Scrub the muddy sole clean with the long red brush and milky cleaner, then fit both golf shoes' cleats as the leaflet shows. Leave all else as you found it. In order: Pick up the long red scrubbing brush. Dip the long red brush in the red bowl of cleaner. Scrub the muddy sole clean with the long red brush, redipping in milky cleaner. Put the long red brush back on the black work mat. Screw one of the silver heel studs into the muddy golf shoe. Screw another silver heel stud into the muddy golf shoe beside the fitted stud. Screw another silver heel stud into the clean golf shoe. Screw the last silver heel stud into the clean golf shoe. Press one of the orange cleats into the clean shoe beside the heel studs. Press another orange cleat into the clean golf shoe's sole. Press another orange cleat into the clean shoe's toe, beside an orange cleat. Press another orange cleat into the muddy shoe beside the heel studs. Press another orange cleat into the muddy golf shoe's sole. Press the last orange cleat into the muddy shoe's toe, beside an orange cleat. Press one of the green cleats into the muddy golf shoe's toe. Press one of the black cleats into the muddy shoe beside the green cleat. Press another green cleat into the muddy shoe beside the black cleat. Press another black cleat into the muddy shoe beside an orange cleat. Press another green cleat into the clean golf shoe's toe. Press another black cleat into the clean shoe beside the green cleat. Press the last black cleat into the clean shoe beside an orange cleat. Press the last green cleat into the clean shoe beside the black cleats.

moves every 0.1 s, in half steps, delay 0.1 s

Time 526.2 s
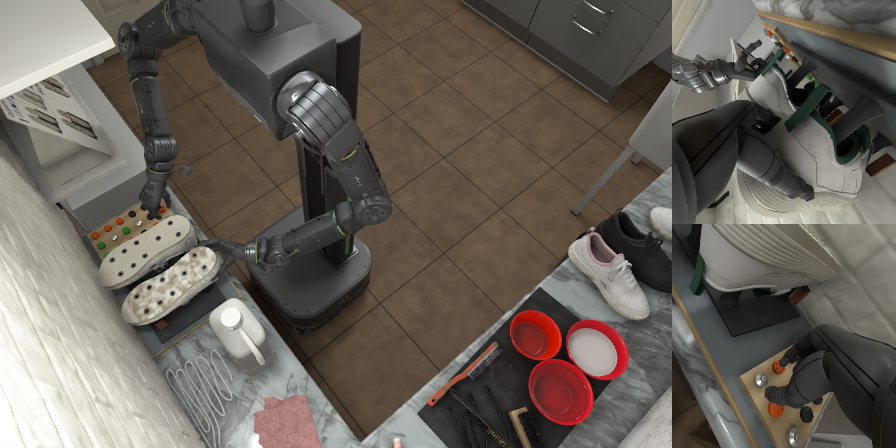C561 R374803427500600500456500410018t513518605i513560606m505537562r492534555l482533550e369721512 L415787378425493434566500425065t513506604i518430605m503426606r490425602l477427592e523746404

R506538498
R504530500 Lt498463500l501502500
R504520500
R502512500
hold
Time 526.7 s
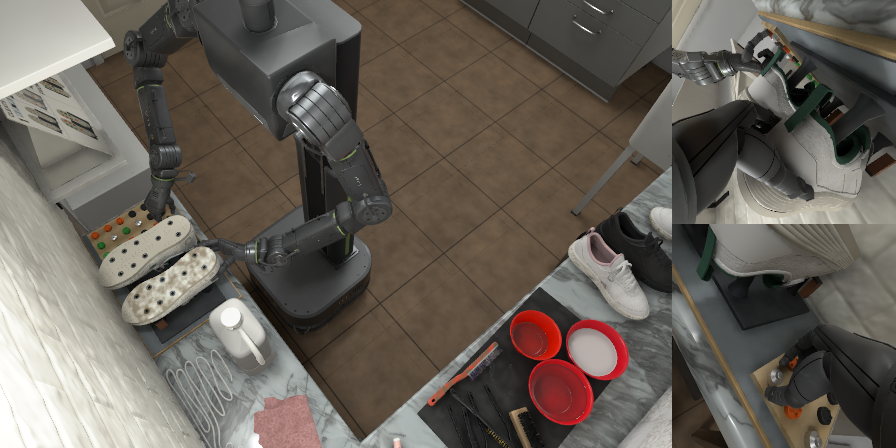C561 R375809427500600500456500410018t513518605i513560606m505537562r492534555l482533550e371725510 L415787378425493434566500425065t513506604i518430605m503426606r490425602l477427592e523746404

hold
hold
Rt500504500i500497500
Rt500506500i500495500
Rt500506500i500495500
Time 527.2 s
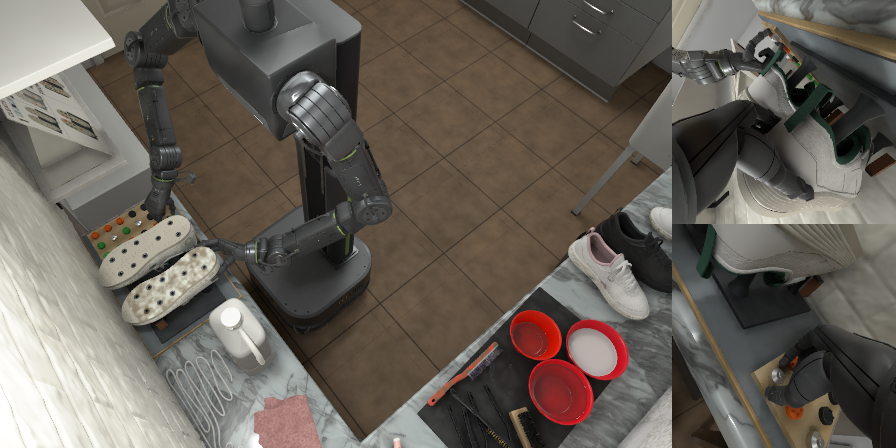C561 R375809427500600500456500410014t513521605i513558606m505537562r492534555l482533550e371725510 L415787378425493434566500425065t513506604i518430605m503426606r490425602l477427592e523746404

Rt500505500i500494500
Rt500505500i500494500 Lt498464501l500503501
Rt500505500i500494500
Rt500502499i500497499
Rt500506498i501493498m500500499r500500499l500500499
